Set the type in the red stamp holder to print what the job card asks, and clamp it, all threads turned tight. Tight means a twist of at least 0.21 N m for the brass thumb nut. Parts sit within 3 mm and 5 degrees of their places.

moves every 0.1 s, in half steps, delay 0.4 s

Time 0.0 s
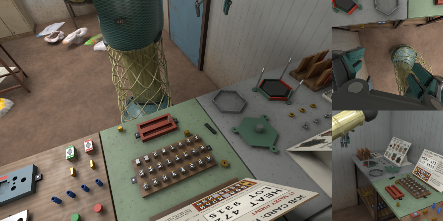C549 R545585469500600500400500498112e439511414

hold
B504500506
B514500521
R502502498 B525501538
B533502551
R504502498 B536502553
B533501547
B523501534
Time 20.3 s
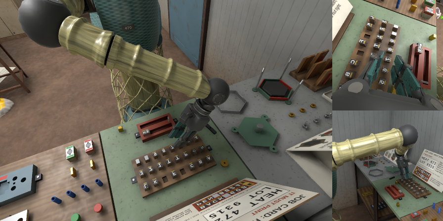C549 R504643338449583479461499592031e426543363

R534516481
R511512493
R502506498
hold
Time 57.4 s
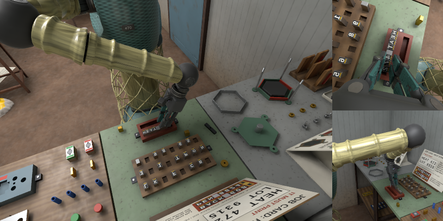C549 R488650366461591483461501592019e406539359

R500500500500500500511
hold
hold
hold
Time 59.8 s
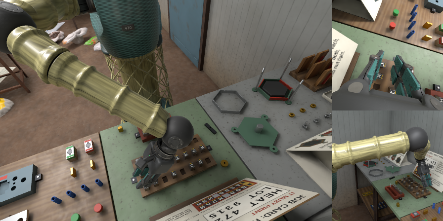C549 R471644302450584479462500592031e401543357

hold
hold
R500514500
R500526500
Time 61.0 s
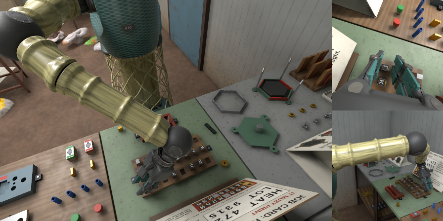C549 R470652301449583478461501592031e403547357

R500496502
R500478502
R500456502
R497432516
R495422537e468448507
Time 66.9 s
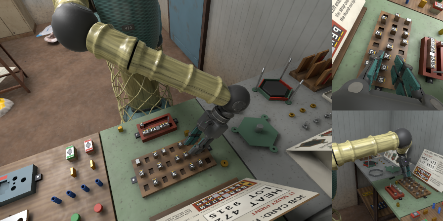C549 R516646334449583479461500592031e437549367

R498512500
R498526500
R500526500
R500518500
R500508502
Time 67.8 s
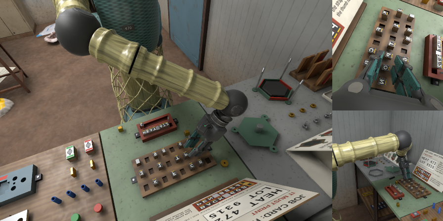C549 R515651333449583478461500592031e438551366

hold
hold
hold
hold
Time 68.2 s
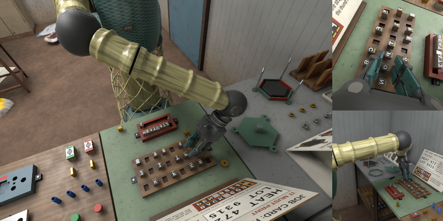C549 R515652333449583478461501592030e438552366

R500486500
R500464500
R492444505
R481432514
R460440528
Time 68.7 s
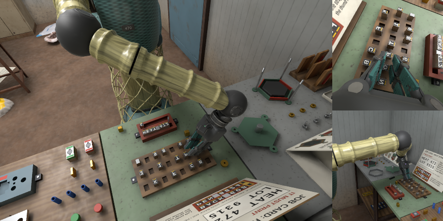C549 R515652334449583478461501592019e438552366

R432466546
R415486558
R407496563e422470483
R407500565e424476485
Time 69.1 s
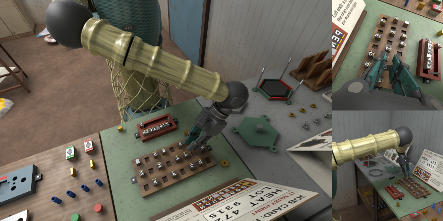C549 R514641335450583478461501592019e434544366

R407500565e427478489
R407500565e427480491
R407502563
R413504560
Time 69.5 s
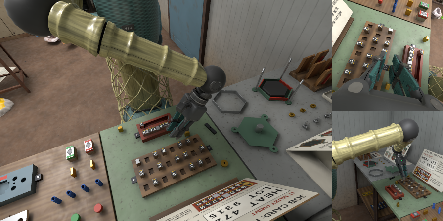C549 R496636346450583477460502592019e418534363

R424510553
R447520537
R474536518
R495540507
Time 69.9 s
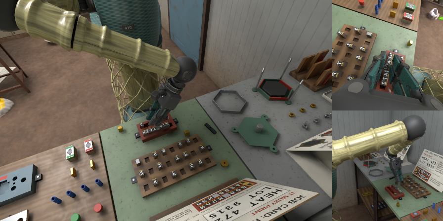C549 R476636360450583477460502592019e402529361

R500532502
R500520502
hold
hold
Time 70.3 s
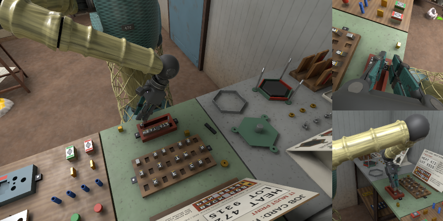C549 R464641368449583477461501592019e395529360

hold
hold
hold
R502508500
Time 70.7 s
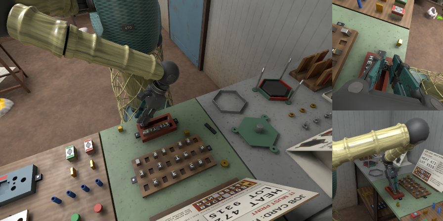C549 R464646368449583478461501592019e396532359

R502518500
R500522500
R498520498
R496514498
R498510500
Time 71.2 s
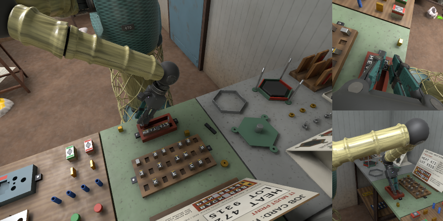C549 R465647368449583478461501592019e396532359

hold
hold
hold
R500502500500500500511
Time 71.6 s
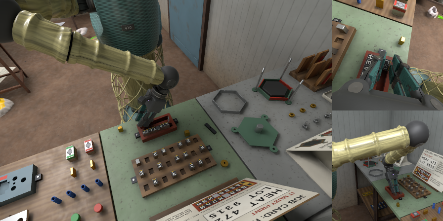C549 R464651368449583478461501592019e397535358

hold
hold
R500498500
R500488500e494496501
R500468500e488484503
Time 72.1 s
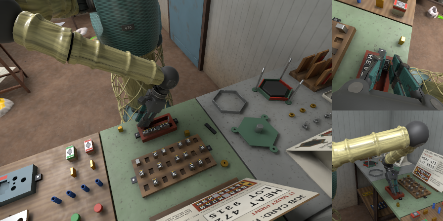C549 R464651368449583478461501592022e397535358

R511458487e492480505
R531462465
R549474443
R564488426
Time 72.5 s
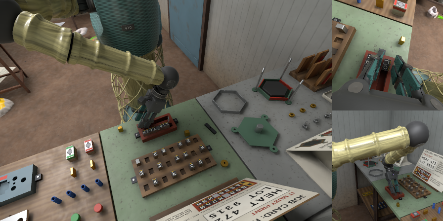C549 R464651368449583478461501592031e397535358

R569496419
R571500417
R571500417
R571500417
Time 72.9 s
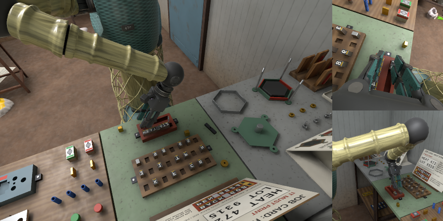C549 R470643361449583478461501592031e398532359

R567504422
R560514428
R543518448
R522520474
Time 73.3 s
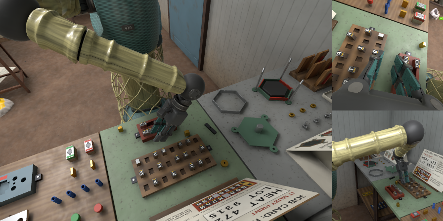C549 R485642343449583479462500592031e410536360

R507516491
R500508498
hold
hold
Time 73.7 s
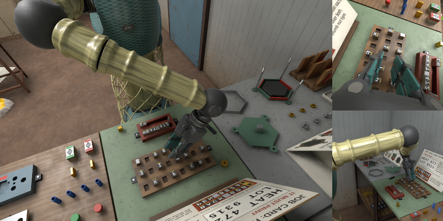C549 R498644328449583479462500592031e422543362

hold
hold
R498514500
R498526500
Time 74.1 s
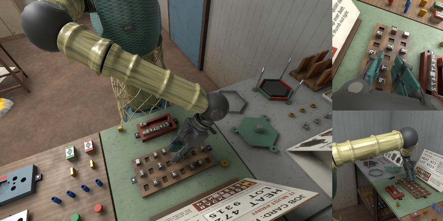C549 R499646327449583478461501592031e423545362

R498526500
R500516500
R500508500
hold
hold
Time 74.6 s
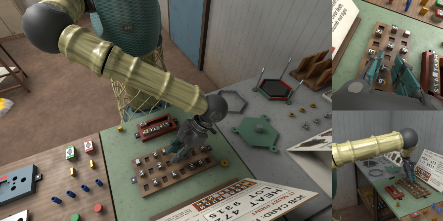C549 R499649327449583478461501592031e424546362

R500498500500500500478
hold
hold
hold
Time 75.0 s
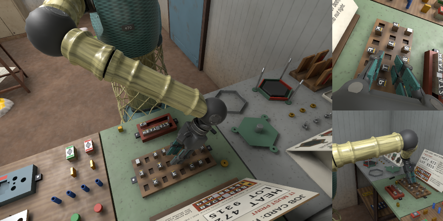C549 R499652326449583478461501592031e424548361

R500496500
R500478500e494492499
R498454504e486476499
R488432519
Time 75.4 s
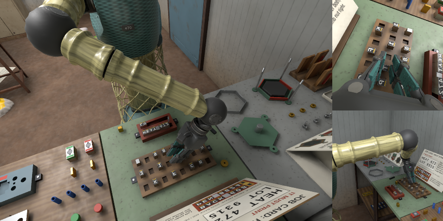C549 R499652326449583478461501592019e424548361

R472428541
R455448562
R443476579
R438494590
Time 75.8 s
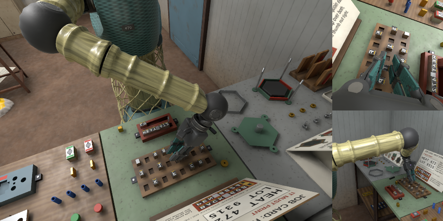C549 R498645327449583478461501592019e422545361

R436500592
R436502592
R438502590e458486498
R441510584e461498495
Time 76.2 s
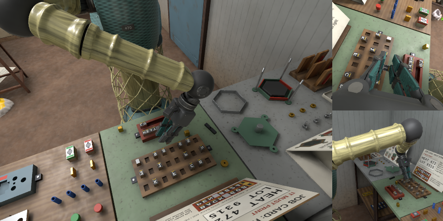C549 R488636342450583477460502592019e412533361

R448520573
R468532547
R488538521
R499536506
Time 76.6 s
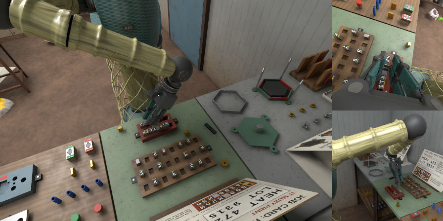C549 R474636361450583477461502592019e401528361

R500526502
R500512502
hold
R500500500
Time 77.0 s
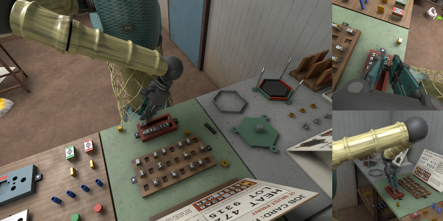C549 R468643370449583478461501592019e399530360

hold
hold
hold
R500508500
R498518500
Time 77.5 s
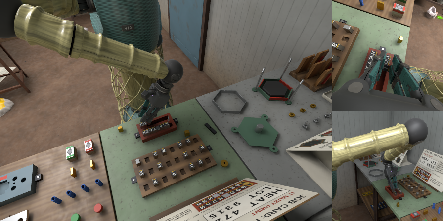C549 R468646370449583478461501592019e399533359

R496522500
R496520498
R498516498
R498510500
hold
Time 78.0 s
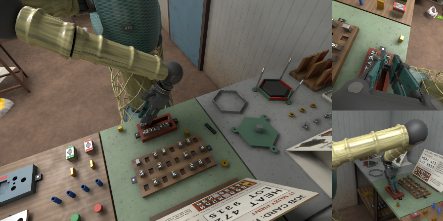C549 R468648370449583478461501592019e400534359

R500502500
hold
hold
R500502500500500500511
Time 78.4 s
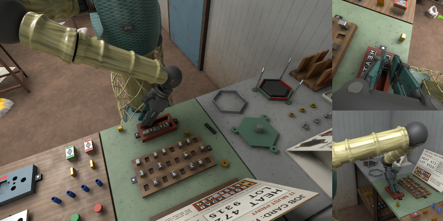C549 R467651369449583478461501592019e400536359

hold
hold
hold
R500488500
R500470498
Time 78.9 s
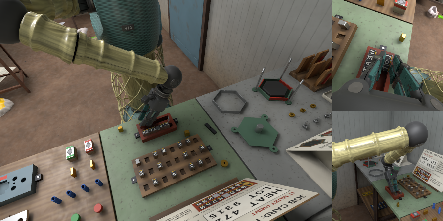C549 R467652369449583478461501592029e400536359

R498462478498500502500
R493466446498500504500
R490478417499500506500e480492500
R487490399497500506500e484502497
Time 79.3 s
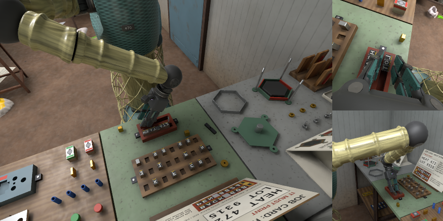C549 R467650369449583478461501592031e400536359

R486498395497500506500e490508497
R488498393497500506500
R489500397497500506500
R489506403497498506500
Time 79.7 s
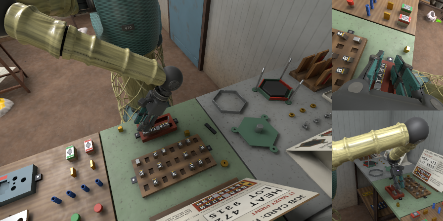C549 R465644356446581477461500592031e397531359

R492510428496498504500
R494514460
R499512486
hold
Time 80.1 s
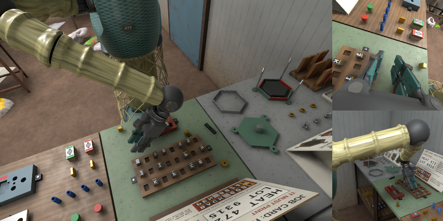C549 R462643332442578476462500592031e395533359

R502500500
hold
hold
hold
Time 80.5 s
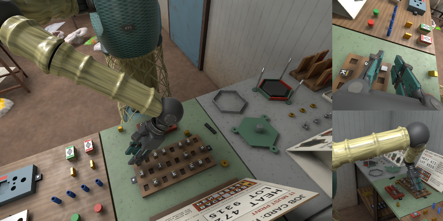C549 R461646324441577475461500592031e396536358

R500506500
R500514500
R500520500
R500522500
R500520500
R500516502
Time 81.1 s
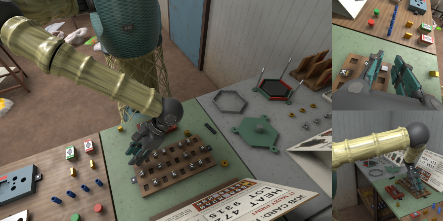C549 R461647324442577475461501592031e397536358

R500510502
hold
hold
R498498500500500502478
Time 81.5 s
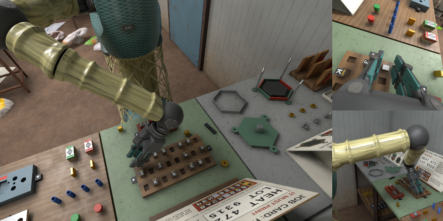C549 R462651324442577475461501592031e398539358

hold
hold
hold
R500496500
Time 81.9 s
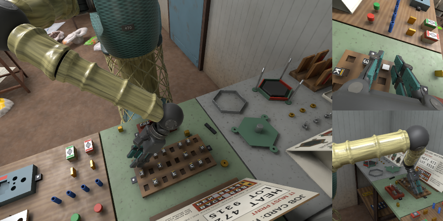C549 R461652324441577475461501592031e398540357

R500480500
R502458500
R503434506
R504418518
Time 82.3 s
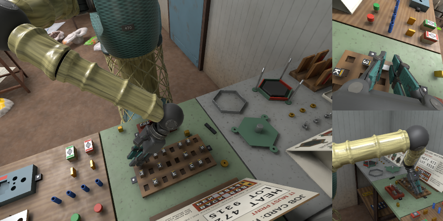C549 R461652324441577475461500592019e398540358

R510428543e487456511
R516450571500500500500
R522476586
R523492594
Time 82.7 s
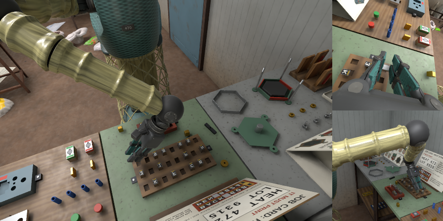C549 R461641325441577474461501592019e397534359

R523502598
R523502598
R523504598
R523510596e536508503
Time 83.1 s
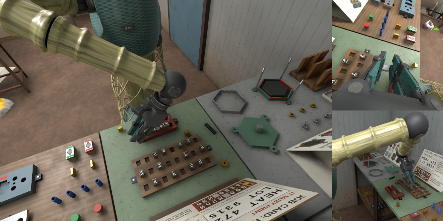C549 R465632341442577474460501592019e396525361

R519526575
R513542551
R504550526
R501548508
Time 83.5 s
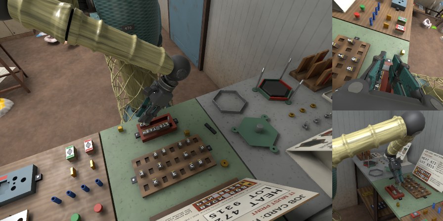C549 R470633362441577474460501592019e403524362

R502536502
R502524502
R500510500
hold
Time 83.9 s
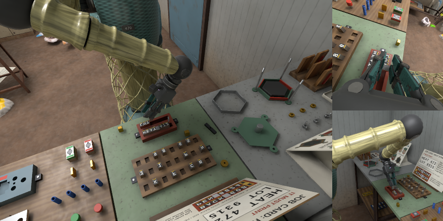C549 R472642371441576474461500592019e410529362

hold
hold
hold
R500510500
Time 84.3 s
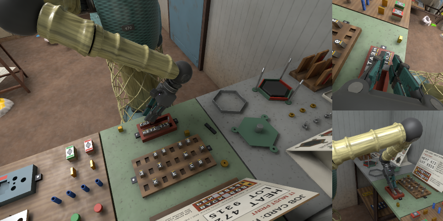C549 R472646371441577474461500592019e411533361

R498520502
R498524500
R498522498
R498516500
R498508500
